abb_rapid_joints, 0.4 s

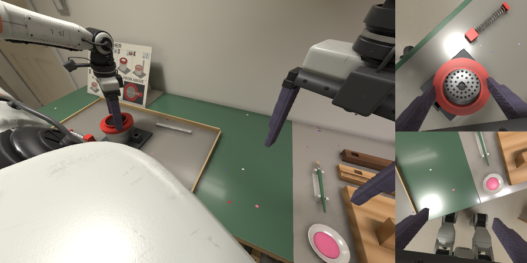R joints 118 0 -86 83 -62 97 -95, 366 72 278, 0 0 -100, 0 -100 0, 128. L joints 31 123 -58 97 -67 74 -27, 195 639 116, -14 2 -99, 11 99 1, 103. Torso joints 298. Base. Camera 123 64 493, 47 57 -67, 77 -64 0
T_ROB_R: MoveAbsJ [118.2,0.2,-86.0,82.5,-62.4,97.1,-94.9], vmax, fine, tool0;
T_ROB_R: g_MoveTo 128.0;
T_ROB_L: MoveAbsJ [30.6,123.1,-57.6,97.3,-66.9,74.0,-27.5], vmax, fine, tool0;
T_ROB_L: g_MoveTo 103.5;
Set_torso [297.7];
Set_base [0.0,0.0,0.0];

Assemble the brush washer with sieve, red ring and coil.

T_ROB_R: MoveAbsJ [118.2,0.3,-86.0,82.6,-62.4,97.1,-94.9], vmax, fine, tool0;
T_ROB_L: MoveAbsJ [30.9,123.8,-56.4,96.7,-65.9,75.6,-28.2], vmax, fine, tool0;
T_ROB_L: g_MoveTo 63.5;
Set_base [-0.2,0.1,0.0];
